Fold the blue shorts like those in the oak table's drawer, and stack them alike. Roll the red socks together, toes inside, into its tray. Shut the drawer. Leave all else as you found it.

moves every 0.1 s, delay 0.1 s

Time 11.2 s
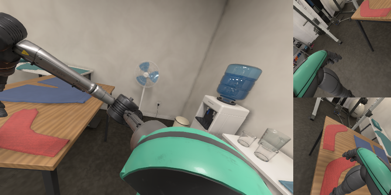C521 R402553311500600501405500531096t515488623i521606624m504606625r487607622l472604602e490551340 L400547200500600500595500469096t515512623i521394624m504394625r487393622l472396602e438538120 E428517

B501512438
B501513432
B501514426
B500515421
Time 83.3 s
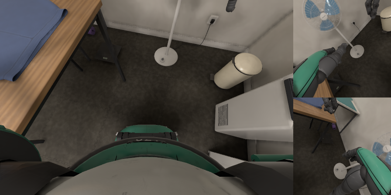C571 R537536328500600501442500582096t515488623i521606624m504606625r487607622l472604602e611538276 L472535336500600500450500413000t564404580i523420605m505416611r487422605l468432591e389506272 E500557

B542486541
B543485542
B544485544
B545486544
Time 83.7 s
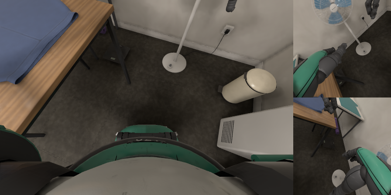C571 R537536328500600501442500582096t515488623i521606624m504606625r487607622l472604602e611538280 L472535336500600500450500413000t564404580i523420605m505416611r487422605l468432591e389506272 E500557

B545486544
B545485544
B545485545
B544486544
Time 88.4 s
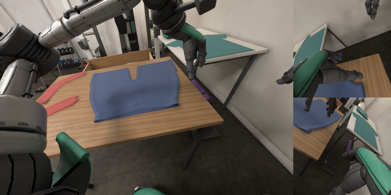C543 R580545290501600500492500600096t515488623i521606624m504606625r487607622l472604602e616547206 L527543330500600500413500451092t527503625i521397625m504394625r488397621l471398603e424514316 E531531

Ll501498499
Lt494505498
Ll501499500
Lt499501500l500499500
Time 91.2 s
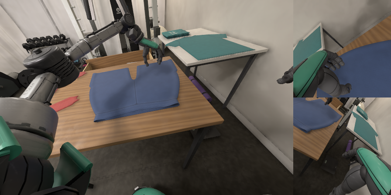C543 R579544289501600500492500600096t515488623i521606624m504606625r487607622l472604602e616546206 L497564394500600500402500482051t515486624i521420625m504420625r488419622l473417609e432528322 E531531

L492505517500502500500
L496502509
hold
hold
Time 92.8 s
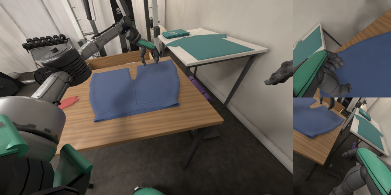C543 R569546292482598498488500599096t515488623i521606624m504606625r487607622l472604602e616548208 L495566398500600500401500484051t515486624i521420625m504420625r488419622l473417609e438528323 E531531

R456502507496497528500e497509506
R451499505494497533500e496511506
R448493504492498537500e496512507 L500500500
R447486504489500541500e495513507
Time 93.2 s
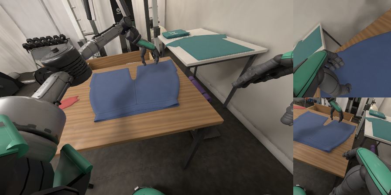C543 R548545293443581489484502599096t515488623i521606624m504606625r487607622l472604602e614552211 L495566398500600500401500484051t515486624i521420625m504420625r488419622l473417609e438528323 E531531

R449480504484501546500e494516508
R454472506480502550500e492516508
R462467510475503553500e491518509
R473464516469504555500e490519509
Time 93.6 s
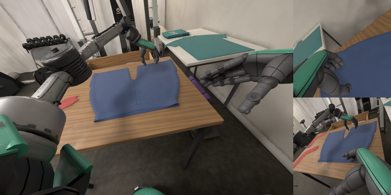C543 R528533295406523476479517596096t515488623i521606624m504606625r487607622l472604602e611558215 L495566399500600500401500484051t515486624i521420625m504420625r488419622l473417609e438528323 E531531

R485465525464505557500e489520509
R497471534459505558500e488521508
R507481541454504557500e487521508
R512494545450502556500e487519507
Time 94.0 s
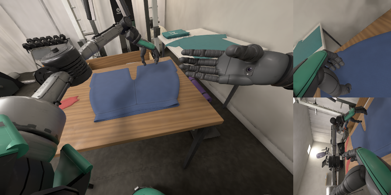C543 R525518308420440493459545579096t515488623i521606624m504606625r487607622l472604602e607566218 L495566398500600500401500484051t515486624i521420625m504420625r488419622l473417609e438528323 E531531

R512506545448499554500e487516507
R507517541448495551500e488513508
R497522532450491547500e490509509
R486521522453486543500e493504511
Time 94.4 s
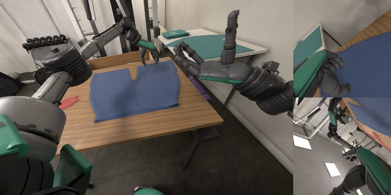C543 R530520325468414540425549544096t515488623i521606624m504606625r487607622l472604602e602572222 L495566399500600500401500484051t515486624i521420625m504420625r488419622l473417609e438528323 E531531

R476514511456482540500e495500512
R469507502459479538500e496496513
R464501495461477535500
R463499491461477533500
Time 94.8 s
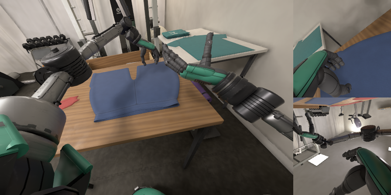C543 R521526331492443582401513499096t515488623i521606624m504606625r487607622l472604602e600571227 L495566398500600500401500484051t515486624i521420625m504420625r488419622l473417609e438528323 E531531

R463500490460477531500
R463502490458479528500e494493517
R462508491456480524500e492493519
R460517490453481518500e490491521
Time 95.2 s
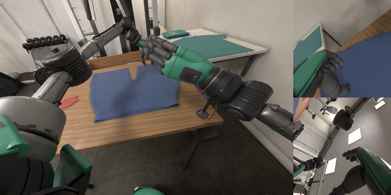C543 R506529327477491597410464476096t515488623i521606624m504606625r487607622l472604602e597568234 L495566398500600500401500484051t515486624i521420625m504420625r488419622l473417609e438528323 E531531

R459525489452483509500e489485524
R460532485453484500500e488481526
R465535481457485492500e487478527
R473534479462487486500e487476525
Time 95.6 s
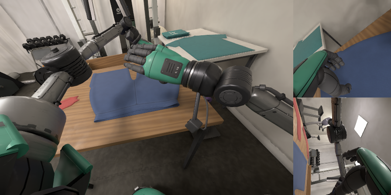C543 R489542322455548575419443488096t515488623i521606624m504606625r487607622l472604602e592561244 L495566399500600500401500484051t515486624i521420625m504420625r488419622l473417609e438528323 E531531

R482531477468488482500
R489527476473489481500
R495524475477490481500
R499520476480491481500
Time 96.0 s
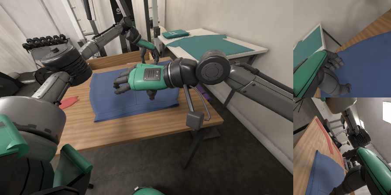C543 R482556311463584540408462494096t515488623i521606624m504606625r487607622l472604602e587552252 L495566399500600500401500484051t515486624i521420625m504420625r488419622l473417609e438528323 E531531

R502515478482492482500
R504511480484493483500
R506508482487494485500
R507506484489494487500
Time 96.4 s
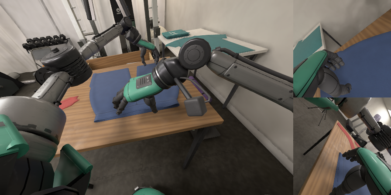C543 R484563301483597515402485490096t515488623i521606624m504606625r487607622l472604602e582545257 L495566399500600500401500484051t515486624i521420625m504420625r488419622l473417609e438528323 E531531

R507503486491495489500
R505501489492496491500e495487505
R504500492494498493500
R503501495497499496500
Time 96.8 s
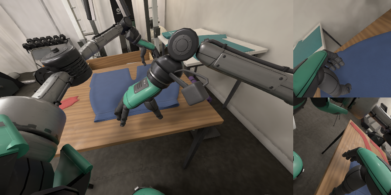C543 R487565296497600502401498485096t515488623i521606624m504606625r487607622l472604602e580540259 L495566398500600500401500484051t515486624i521420625m504420625r488419622l473417609e438528323 E531531

R501500497499499498500
hold
R500499500
hold
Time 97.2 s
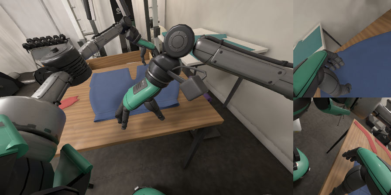C543 R487565295500600500401500484096t515488623i521606624m504606625r487607622l472604602e579539259 L495566398500600500401500484051t515486624i521420625m504420625r488419622l473417609e438528323 E531531

hold
hold
B504499500
B511498500
B520497500
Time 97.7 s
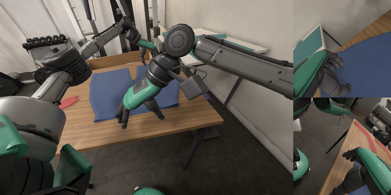C543 R488565295501600500401501484096t515488623i521606624m504606625r487607622l472604602e580540260 L495565399501600500401501484051t515486624i521420625m504420625r488419622l473417609e438528324 E531531

R502501502 B527496500
B531494500
B533494500
B532494499
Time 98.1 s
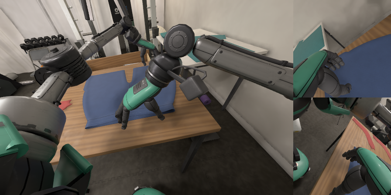C543 R487565295500600500401500484096t515488623i521606624m504606625r487607622l472604602e579539259 L495566398500600500401500484051t515486624i521420625m504420625r488419622l473417609e437528323 E531531

B529495499
B523496500
B517497500
hold
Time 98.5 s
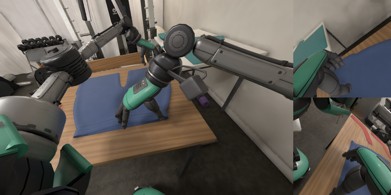C543 R487565295500600500401500484096t515488623i521606624m504606625r487607622l472604602e579539259 L495566398500600500401500484051t515486624i521420625m504420625r488419622l473417609e437528322 E531531

B503500500
hold
B502500500
B503499500
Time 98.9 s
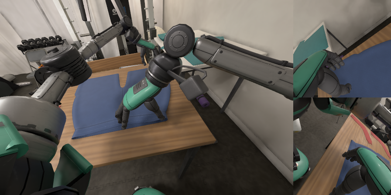C543 R488565295500600500401500484096t515488623i521606624m504606625r487607622l472604602e580540260 L495566399500600500401500484051t515486624i521420625m504420625r488419622l473417609e438528323 E531531

B505499500
B505499500
B506499500
B506499500
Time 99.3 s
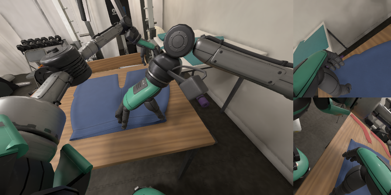C543 R487565295500600500401500484096t515488623i521606624m504606625r487607622l472604602e579539259 L495566398500600500401500484051t515486624i521420625m504420625r488419622l473417609e438528323 E531531

B508499500
B508498500
B509498500
B509498500
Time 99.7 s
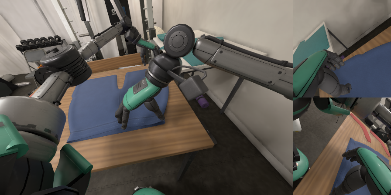C543 R487565295500600500401500484096t515488623i521606624m504606625r487607622l472604602e579539259 L495566398500600500401500484051t515486624i521420625m504420625r488419622l473417609e437528322 E531531

B510498500
B511498500
B511498500
B511498500
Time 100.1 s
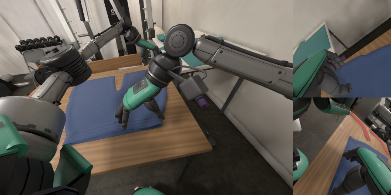C543 R487565295500600500401500484096t515488623i521606624m504606625r487607622l472604602e580539259 L495566398500600500401500484051t515486624i521420625m504420625r488419622l473417609e438528323 E531531

B511498500
B512498500
B512498500
B511498500
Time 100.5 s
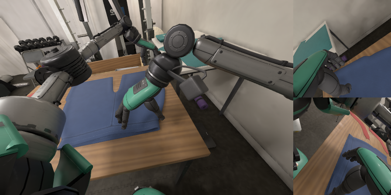C543 R488565295500600500401500484096t515488623i521606624m504606625r487607622l472604602e580539259 L495566398500600500401500484051t515486624i521420625m504420625r488419622l473417609e438528323 E531531

B511498499
B511498499
B511499500
B510499500
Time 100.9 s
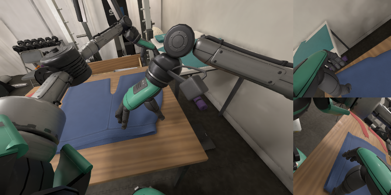C543 R487565295500600500401500484096t515488623i521606624m504606625r487607622l472604602e579539259 L495566398500600500401500484051t515486624i521420625m504420625r488419622l473417609e438528323 E531531

B509498500
B509498500
B509498500
B508499500
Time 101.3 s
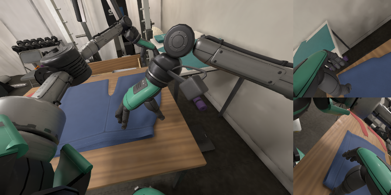C543 R487565295500600500401500484096t515488623i521606624m504606625r487607622l472604602e579539259 L495566398500600500401500484051t515486624i521420625m504420625r488419622l473417609e437528323 E531531

B507499500
B506499500
B505499500
B504499500
